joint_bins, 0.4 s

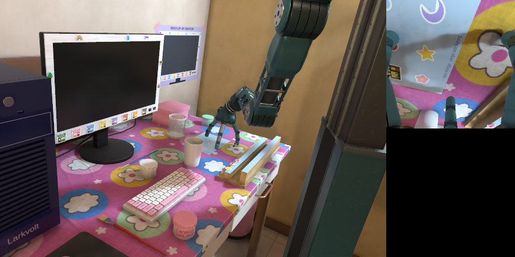R joints 78 22 73 32 -69 135, 242 -438 28, 7 8 -99, -82 57 -1, 148, tips 0 -84 152, 72 42 153, -73 42 153. Torso joints 688. Base. Camera 188 798 548, 14 -92 -36, -98 -19 11

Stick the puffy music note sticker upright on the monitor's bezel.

130 132 136 127 117 133 255 128 128 128 128 128 128 128 128 128 128 128 128 128
